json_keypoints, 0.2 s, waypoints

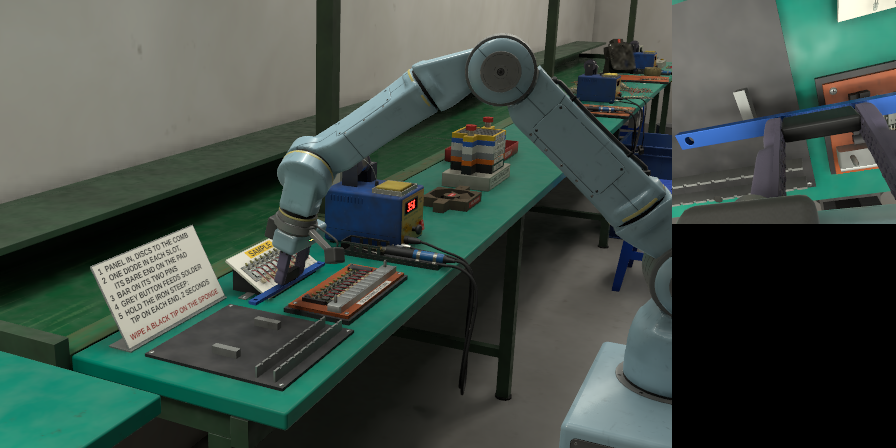R 662 152 75, 26 -1 -97, -2 -100 0, 49. Base. Camera -7 1282 546, 43 -86 -28, -89 -45 1
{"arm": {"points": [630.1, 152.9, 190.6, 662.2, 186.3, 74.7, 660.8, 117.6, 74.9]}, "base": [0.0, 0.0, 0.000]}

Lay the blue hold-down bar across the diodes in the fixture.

{"arm": {"points": [582.4, 64.3, 191.8, 614.2, 92.2, 75.5, 611.9, 32.2, 76.0]}, "base": [0.0, -0.6, 0.000]}
